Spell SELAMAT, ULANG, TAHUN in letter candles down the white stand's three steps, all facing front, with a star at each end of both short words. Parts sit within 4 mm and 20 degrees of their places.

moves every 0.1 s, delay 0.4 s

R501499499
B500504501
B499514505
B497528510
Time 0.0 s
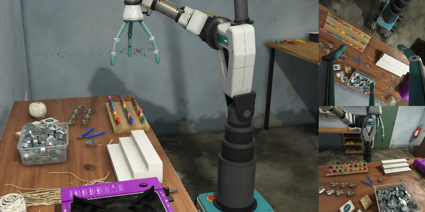C518 R477581639500600500522500402175t500404700i583548700m417548700e477524729

B495541515
B495551518
B494557520
B494560522
B493559522
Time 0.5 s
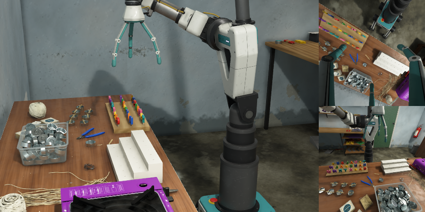C518 R479581631501600499524499403175t500404700i583548700m417548700e478524721

B494555520
B495548518
R500499505 B496538515
B497526510
B498513505
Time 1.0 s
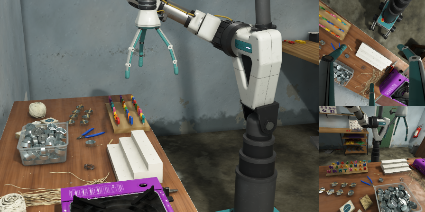C518 R495581585500600501532501405175t500404700i583548700m417548700e485523675

hold
hold
hold
hold
hold
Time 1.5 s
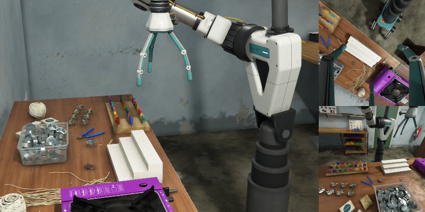C518 R501581571500600500535500406175t500404700i583548700m417548700e489524663

R502499497 B500500500
R501499498
R499499500498500500500
R496499501497500501500
R493499499495500501500e501503513
